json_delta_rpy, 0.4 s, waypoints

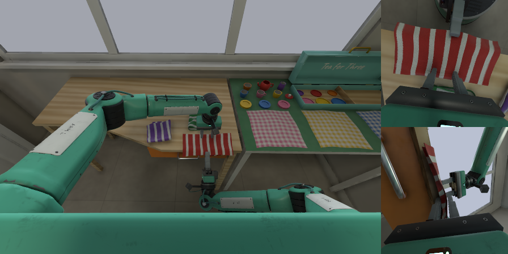R 475 -81 737, 89 1 46, -46 1 89, 18. L 569 -85 759, -4 0 -100, 0 100 0, 40. Base. Head 0 52. Camera 130 -1 1395, 61 0 -79, 0 -100 0

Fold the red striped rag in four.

{"right": {"position": {"x": 2.0, "y": 0.2, "z": 6.8}, "rotation": {"roll": -0.1, "pitch": -0.2, "yaw": 0.0}, "grip": 0.11}, "left": {"position": {"x": -0.1, "y": -0.1, "z": 0.1}}, "base": {"forward": 0.1, "left": 0.0, "turn_left": 0.0}}
